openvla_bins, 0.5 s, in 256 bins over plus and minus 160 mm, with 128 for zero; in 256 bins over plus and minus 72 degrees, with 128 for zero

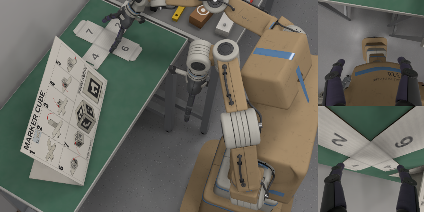R -200 -282 1836, -63 49 61, 24 86 -45, 126, tips 0 -74 146, 0 74 147. L 110 -25 1447, 0 46 89, 34 -83 43, 126, tips 0 75 146, 0 -74 147. Base. Camera 2398, 0 -46 -89

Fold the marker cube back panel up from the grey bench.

128 130 132 128 128 128 255 128 128 128 128 128 128 128 128 128 128 128 128 255 128 128 128 128 128 128 128 128 128
